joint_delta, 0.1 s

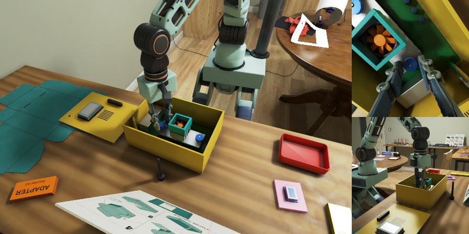R joints 1 25 -22 102 12 55 95, 487 -155 61, 0 0 -100, 83 -55 0, 32. Torso joints 228. Base. Camera 905 56 545, -66 -25 -71, -32 95 -4

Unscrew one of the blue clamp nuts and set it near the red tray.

R449511433500537505771500 B500500500
